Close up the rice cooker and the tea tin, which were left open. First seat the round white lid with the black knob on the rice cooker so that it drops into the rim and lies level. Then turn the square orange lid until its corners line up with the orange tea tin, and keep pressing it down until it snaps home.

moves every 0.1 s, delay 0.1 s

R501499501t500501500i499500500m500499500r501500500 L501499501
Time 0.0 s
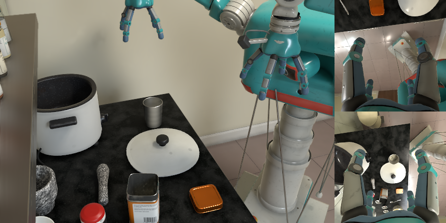C534 R480579479500600500584500445126t500427623i572500623m500572623r428500623e494545548 L561586411500600501417499556126t500573623i573500623m500427623r427500623e628546389

R503503497499499501500t500509500i491500500m500491500r509500500
R508510490499498504500t500512500i488500500m500488500r512500500
R514519482498497507500t500511499i489500499m500489499r511500499e496503494
R519526476497496509500t500508499i490500499m500490499r510500499e495502490 L500498500
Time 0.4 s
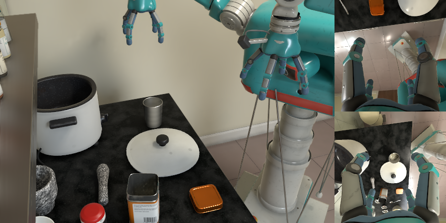C534 R482582476496600499585503447111t500438623i562500624m500562624r438500624e494545548 L561586412500600501417499556126t500573623i573500623m500427623r427500623e628546389

R521531472496495510500t500506500i489500500m500489500r511500500
R523532470495494511500t500505500i489500500m500489500r511500500
R523533469496494511500t500505500i495500500m500495500r505500500
R521533468496494511500t500506500i496500500m500496500r504500500
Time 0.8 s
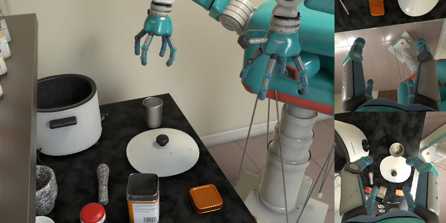C534 R492598462479598492587515454089t500446623i549500623m500549623r451500623e492542538 L561586411500600501417499556126t500573623i573500623m500427623r427500623e628546389

R518532466496495510500t500499500i497500500m500497500r503500500
R516530464496495510500t500505501i485500499m500485499r515500499
R515530464496495510500t500502500i499500500m500499500r501500500e504490450
R515532466496494510500t500506500i495500500m500495500r505500500e506494448
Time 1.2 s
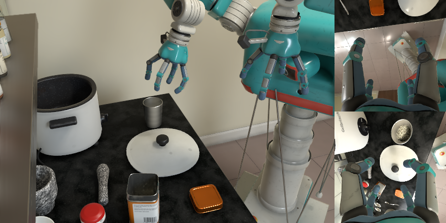C534 R498612447466593485588526459077t500451624i541500623m500541623r459500623e492538519 L561586411500600501417499556126t500573623i573500623m500427623r427500623e628546389

R513535471496495510500t500502499i506500500m500506500r494500500
R510538476496495509500t500501500
R506535487497496506500e495521469
R502527500e489525488
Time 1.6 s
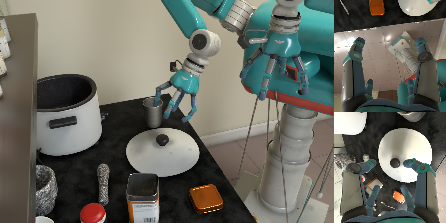C534 R502628436456587478586535464080t500453623i546500623m500546623r454500623e493542500 L561586411500600501417499556126t500573623i573500623m500427623r427500623e628546389

R500516506499500501500e490519499
hold
R500499501
hold
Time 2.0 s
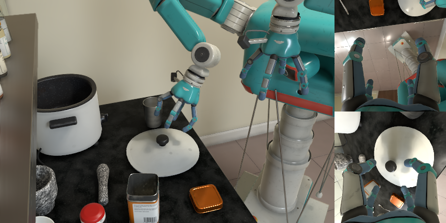C534 R502633437455586478586536464081t500453623i547500623m500547623r453500623e490547499 L561586411500600501417499556126t500573623i573500623m500427623r427500623e628546389

hold
hold
hold
R500498501
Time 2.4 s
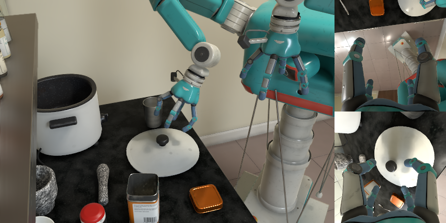C534 R502632437455586478586536464081t500453623i547500623m500547623r453500623e490547499 L561586411500600501417499556126t500573623i573500623m500427623r427500623e628546389

R500497502
hold
R501498501
hold
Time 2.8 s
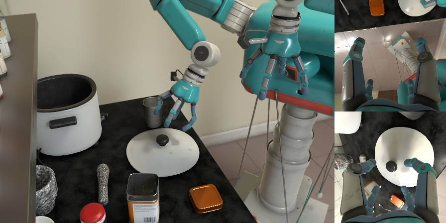C534 R502632438455586478586536464081t500453623i547500623m500547623r453500623e490546500 L561586411500600501417499556126t500573623i573500623m500427623r427500623e628546389

Rt500501500i499500500m500499500r501500500
R499505498t500505500i495500500m500495500r505500500
R497514495
R493523493t500505500i495500500m500495500r505500500e493522490
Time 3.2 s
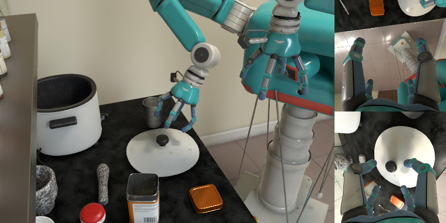C534 R501635437455587478586536464074t500456623i544500623m500544623r456500623e490548498 L561586411500600501417499556126t500573623i573500623m500427623r427500623e628546389

R489527492t500505500i495500500m500495500r505500500e491527492
R487525494t500505500i495500500m500495500r505500500e494521493
R490517496t500505500i495500500m500495500r505500500e496516496
R495508498t500505500i495500500m500495500r505500500e496512500
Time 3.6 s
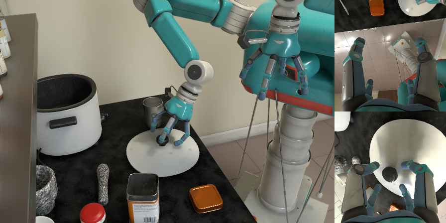C534 R497645434455587478586535464063t500462623i538500623m500538623r462500623e487557495 L561586411500600501417499556126t500573623i573500623m500427623r427500623e628546389

R499503500t500505500i495500500m500495500r505500500
Rt500505500i495500500m500495500r505500500
Rt500506500i496500500m500495500r505500500
Rt500506500i496500500m500495500r505500500
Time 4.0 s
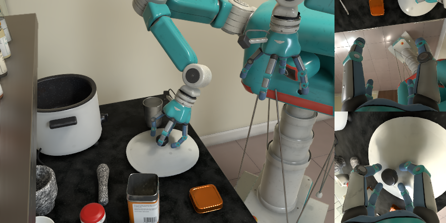C534 R496646433455587478586535464051t500469623i533500623m500533623r467500623e487559495 L561586411500600501417499556126t500573623i573500623m500427623r427500623e628546389

Rt500505500i496500500m500496500r505500500
Rt500506500i496500500m500496500r505500500
Rt500501499i496500500m500496500r505500500
Ri496500500m500496500r499500500
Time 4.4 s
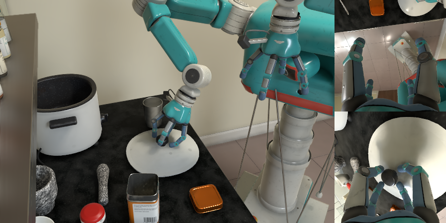C534 R496647433455587478586535464041t500473624i529500623m500528623r471500623e487559495 L561586411500600501417499556126t500573623i573500623m500427623r427500623e628546389

Rt500499500i496500501m500496501r499500500
Ri496500500m500496500
Ri495500500m500495500
Ri495500500m500494500
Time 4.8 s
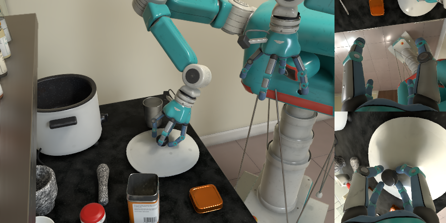C534 R496647433455587478586535464038t500472624i524500623m500524623r470500623e487559495 L561586411500600501417499556126t500573623i573500623m500427623r427500623e628546389

Ri495500500m500497500
R500493500t500502499i499500499m500498499r502500499
R500486500t500510496i488500494m500487494r513500495e499497506
R499473498t500516494i480500490m500479489r521500492 L501499501
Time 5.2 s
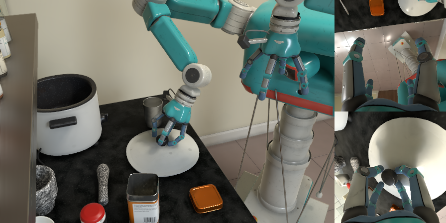C534 R496645433455587478586535464036t500473623i522500623m500522624r472500623e487558496 L560586411500600501417499556126t500573623i573500623m500427623r427500623e628546389

R499460498t500519491i474500485m500473484r526500488
R499448497t500521490i475500485m500473484r528500486
R498445496t500523488i475500485m500473483r531500483
R496445496t500524487i473500482m500470480r534500480e506478515
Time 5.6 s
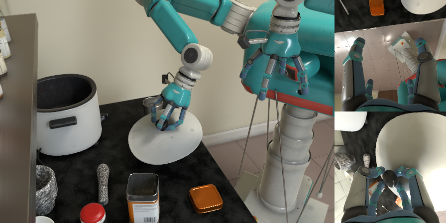C534 R495626432455587478586535464029t500476622i517500621m500518621r474500622e488551503 L561586411500600501417499556126t500573623i573500623m500427623r427500623e628546389

R494446497e507479514
R488447499500501501500e506482516
R480451503501501501500e504487517
R470460507502501501500e501493519
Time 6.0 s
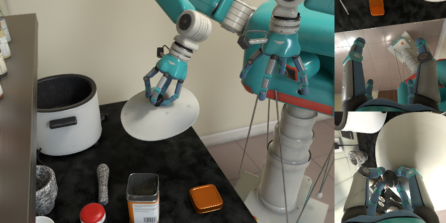C534 R490605431455586479586536464028t500476622i517500621m500518622r474500622e490543510 L561587411500600501417499556126t500573623i573500623m500427623r427500623e628546389

R461470511502501501500e498499520
R455482515502501501500e496504520
R452491517502501501500e495507519
R452497518502501501500e495509517
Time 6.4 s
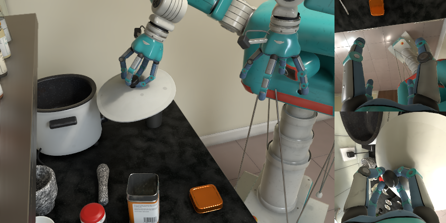C534 R471597437454587482585538464028t500476622i517500621m500518622r474500622e488544519 L560586411500600501417499556126t500573623i573500623m500427623r427500623e628546389

R452499518502501501500e496508514
R452498518502501501500i474500483m499470480e497507511
R453498518502502501500
R453498518502502502500
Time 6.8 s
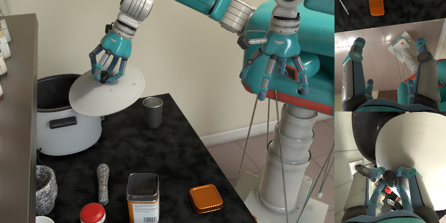C534 R450598444452587485584540463028t500476622i517500621m500518622r474500622e487548524 L561587411500600501417499556126t500573623i573500623m500427623r427500623e628546389

R452498518502501502500
R452499517502501501500
R453500516502501500500i474500484m499470480
R461499513m499470480
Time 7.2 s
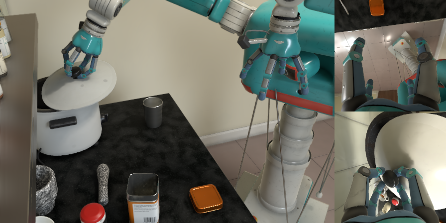C534 R429598451451586488583542463028t500476622i517500621m500518622r474500622e485551524 L561586411500600501417499556126t500573623i573500623m500427623r427500623e628546389

R471499510m498470480
R483498506m498470480
R494497503m498470480
R500497501m498470480
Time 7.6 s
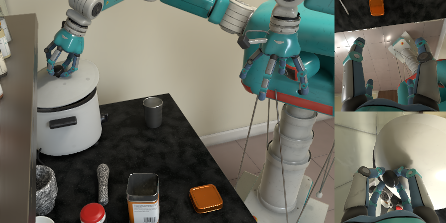C534 R420599454451587488583542463028t500476622i517500621m500518622r474500622e485553522 L560587411500600501417499556126t500573623i573500623m500427623r427500623e628546389

Rm498470480
Rm498470480
Rm498470480
Rm498470480
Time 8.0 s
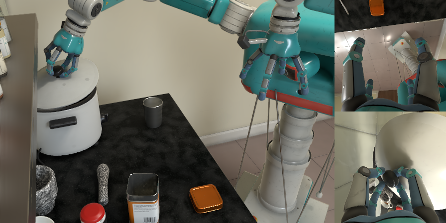C534 R420599454451586488583542463028t500476622i517500621m500518622r474500622e485553522 L560586411500600501417499556126t500573623i573500623m500427623r427500623e628546389

Rm498470480
Rm498470480
Rm498470480
R502496500m498470480
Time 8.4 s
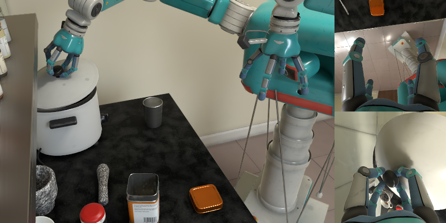C534 R420599454451586488583542463028t500476622i517500621m500518622r474500622e485553522 L560587411500600501417499556126t500573623i573500623m500427623r427500623e628546389

Rm498470480
Rm497470480
Rt500524487m497470480r533500480
R502496501500500501500i475500485m497470480
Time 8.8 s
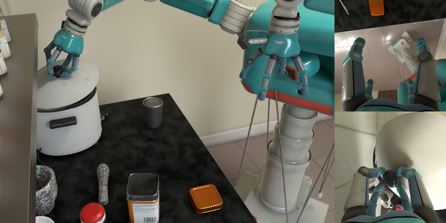C534 R420599453451586488583542463028t500476622i517500621m500518622r475500622e485553522 L560587411500600501417500556126t500573623i573500623m500427623r427500623e628546389

R501495501498500503500m497470480
R501495501496499505500m497470480e501497509
R500496501494499507500t500523486m497470479r530500482e502498514
R499497502493499508500i474500484m497469478r529500483e500501514
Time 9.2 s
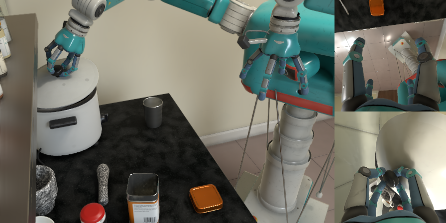C534 R420598453445582484580546462028t500477622i517500621m500519622r477500620e485552526 L560587411500600501417499556126t500573623i573500623m500427623r427500623e628546389

R498499502493500508500m497469479
R498500502495500507500m497469479
R499500502497500504500m498469479
R500499502498499502500m498469479
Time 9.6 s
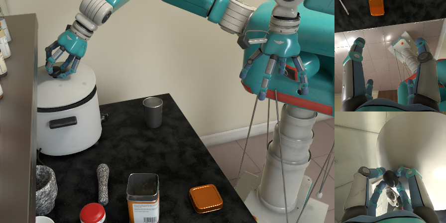C534 R418599454438575477576550458028t500477622i517500621m500519622r477500620e485553530 L560586411500600501417499556126t500573623i573500623m500427623r427500623e628546389

Rm498469479r529500484
Rm498468478
Rm498469479
Rm498469479
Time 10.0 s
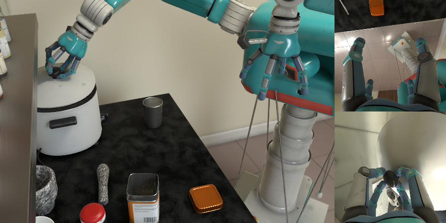C534 R418600454438574476576550458028t500477622i517500621m500519622r477500620e485554531 L560587411500600501417499556126t500573623i573500623m500427623r427500623e628546389

Rm498469479
Rm498469479r528500484
R501496500499500501500m498469478
R501497500497500502500m498469478
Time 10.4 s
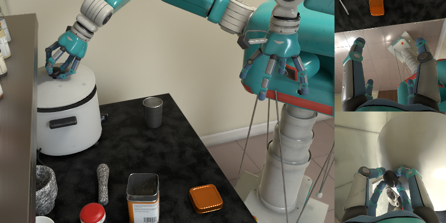C534 R418599454437574476575550458028t500477622i517500621m500519622r478500620e485554531 L560587411500600501417499556126t500573623i573500623m500427623r427500623e628546389

R501499500496500503500m498469478
R502501500497500502500m498469478
R502502499i474501484m498469478r528501484
R503500496i474501484m498468477r528501484
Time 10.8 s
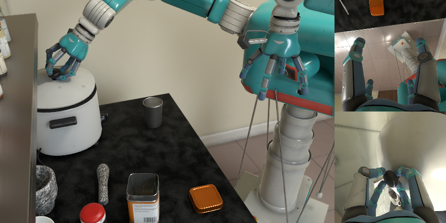C534 R418601453435572473574550456028t500477622i517500621m500519622r478500620e485555532 L560587411500600501417499556126t500573623i573500623m500427623r427500623e628546389

R503499495499500500500i474501484m498469478r528501485
R503500498497500499500i474501484m498469478r528501485
R501501502495500498500i474501484m498468477r528501484
R500503505494500498500i474501484m498469478r528501485
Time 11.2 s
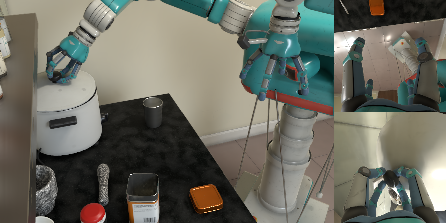C534 R418602452437571470575547454028t500477622i517500621m500519622r478500620e485555532 L560586411500600501417499556126t500573623i573500623m500427623r427500623e628546389

R500503505494500498500i474501484m498469478r528501485
R500501504496500499500i474501484m499468477r527501485
R500500503i474501484m499469478r527501485
R501498502500500500500i474501484m499468477r527501485
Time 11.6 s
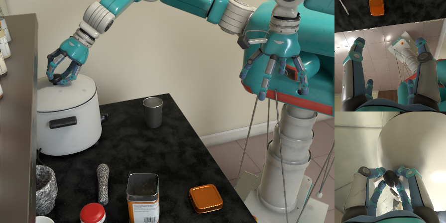C534 R418604453438571466576543451028t500477622i517500621m500519622r478500621e485556535 L560586411500600501417499556126t500573623i573500623m500427623r427500623e628546389

R501498502i474501484m499468477r527501485
Ri474501484m499468478r527501485
Ri474502484m499468478r527501485
Rt500523486i474502484m499468477r527502485
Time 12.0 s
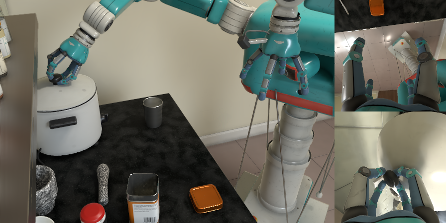C534 R418604453438571466576543451028t500477622i517500621m500519622r478500621e485556535 L561587411500600501417499556126t500573623i573500623m500427623r427500623e628546389

Ri474502484m499468477r527502485
R501499501t500517492i481501490m499476486r520501491
Rt500505498i494500498m500492497r506500498
R501498501t500499500i501500500m500501500r499500500
R501497501t500498500i503500500m500502500r498500500
R501496501t500497499i504500500m500503499r497500500
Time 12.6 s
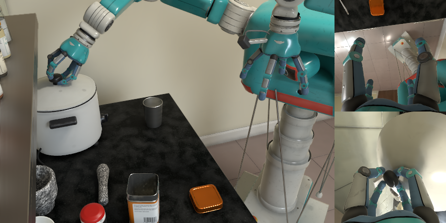C534 R418604453438571466576543451032t500475622i518500622m500521623r476500621e485556535 L561587411500600501417499556126t500573623i573500623m500427623r427500623e628546389

R502495501t500496500i505500500m500504499r496500501
R502495501t500487501i520500501m500518499r484500502
R503494501t500479501i532500499m500529498r476500502
R506493503t500473501i533500500m500538497r472500502
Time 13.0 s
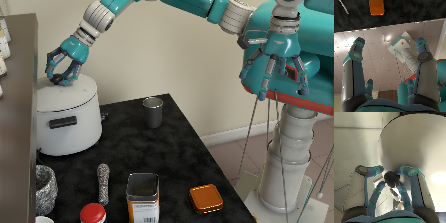C534 R418603453438571466576543451052t500466623i529500623m500532623r467500622e485556536 L561586411500600501417499556126t500573623i573500623m500427623r427500623e628546389

R510492506t500472500i539500497m500530499r471500500
R515489509t500475500i545500493m500524500r477500500
R526485515t500483499i540500490m500513501r483500499
R536484516t500492500i528500489
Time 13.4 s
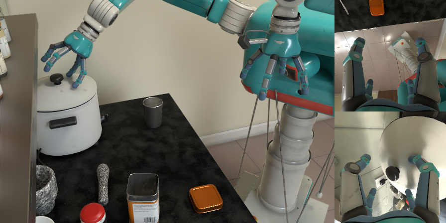C534 R423599456438571466576543451124t500432624i574500621m500570622r434500624e487555542 L561587411500600501417499556126t500573623i573500623m500427623r427500623e628546389

R541489501499501499500i500500502r496500500
R539496483499503497500i486500508
R532502471498507493500i484500509e496489475
R525504468496510489500i489500505e496487466
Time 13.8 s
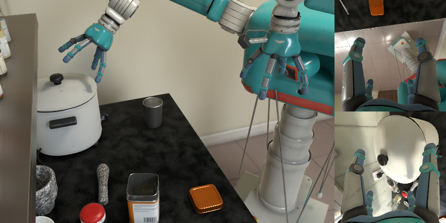C534 R440596454439572467576540448126t500427624i580500620m500573623r427500623e487553541 L561586411500600501417499556126t500573623i573500623m500427623r427500623e628546389

R521503468495512487500
R519504468496513487500
R518504467496513487500t500500499
R519505467495513487500
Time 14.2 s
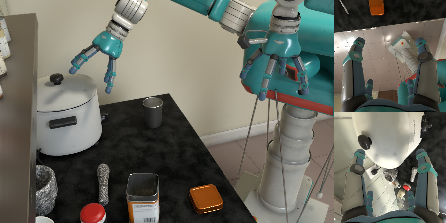C534 R449598440448581473571523433126t500427624i573500623m500573623r427500623e486550524 L561586411500600501417499556126t500573623i573500623m500427623r427500623e628546389

R519504468495513487500
R519504468495512487500
R519505468495512488500
R518505468495513488500
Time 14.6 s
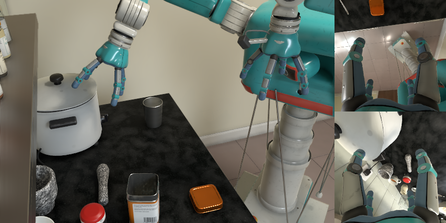C534 R457601426460588476559505420126t500427623i573500623m500573623r427500623e487550509 L561586411500600501417499556126t500573623i573500623m500427623r427500623e628546389

R518504468496513487500e507502465
R519504467495512487500e508502466
R519504467495512488500
R519505468495513487500
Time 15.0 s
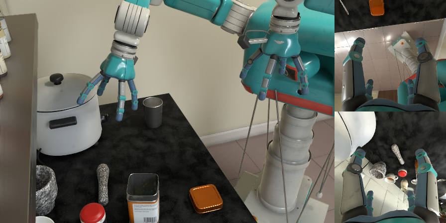C534 R465604411473593476542490410126t500427623i573500623m500573623r427500623e490551494 L561586411500600501417499556126t500573623i573500623m500427623r427500623e628546389

R518505468495513487500
R518504468495512488500
R519505469496512488500
R519506469495513487500
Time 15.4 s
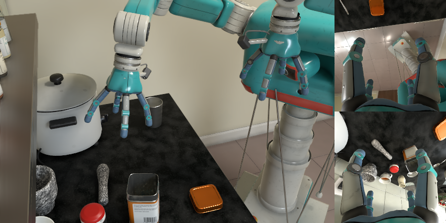C534 R473607397486596474522478405126t500427623i573500623m500573623r427500623e495556481 L561587411500600501417499556126t500573623i573500623m500427623r427500623e628546389

R518510469495513487500
R517514469495512489500
R516521470497507493500
R514527473499503497500
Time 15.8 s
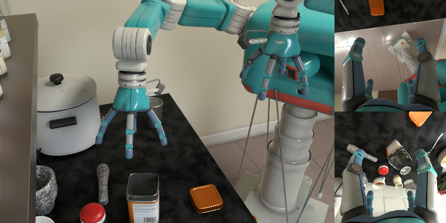C534 R480611385497595470501470404126t500427623i573500623m500573623r427500623e499562472 L561586411500600501417499556126t500573623i573500623m500427623r427500623e628546389

R509528481
R504523490
R501512497
hold
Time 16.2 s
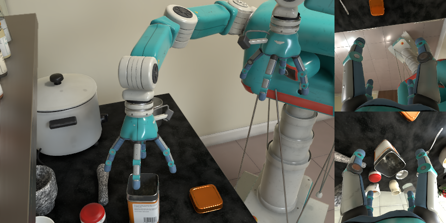C534 R484624376499595470498470405126t500427623i573500623m500573623r427500623e506571462 L561586411500600501417499556126t500573623i573500623m500427623r427500623e628546389

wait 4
R500498501
hold
hold
R500500500
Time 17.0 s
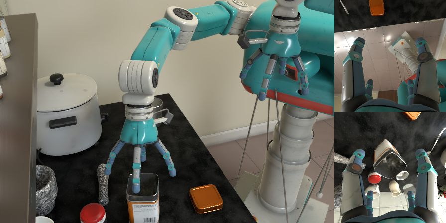C534 R484624376499595470498470405126t500427623i573500623m500573623r427500623e506571462 L561586411500600501417499556126t500573623i573500623m500427623r427500623e628546389

R502507499
R504515497
R503522498
R502525499
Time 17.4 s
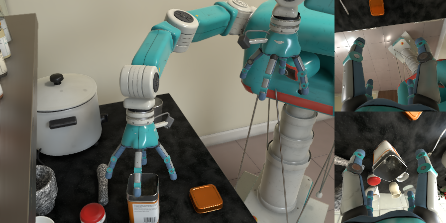C534 R485629375499595470498470405126t500427623i573500623m500573623r427500623e507575461 L561586411500600501417499556126t500573623i573500623m500427623r427500623e628546389

R501521500
R500514500
R500506501
R501501501
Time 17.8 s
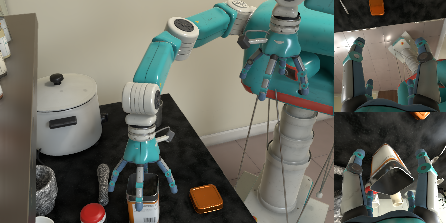C534 R485637375499595470498470405126t500427623i573500623m500573623r427500623e507578460 L561586411500600501417499556126t500573623i573500623m500427623r427500623e628546389

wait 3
Ri500500499r499500499
Ri492500502r509500502
Ri485500504r515500504
Ri484500504r516500504
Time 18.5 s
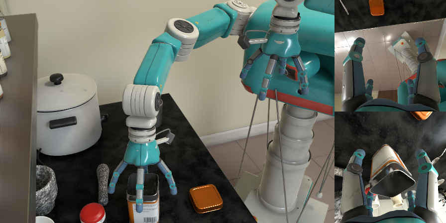C534 R485638375499595470498470405126t500427623i569500624m500573623r432500624e507579460 L561586411500600501417499556126t500573623i573500623m500427623r427500623e628546389

Ri484500503r516500503
Ri484500502r516500502
Ri484500501r516500501
Ri484500500r516500500
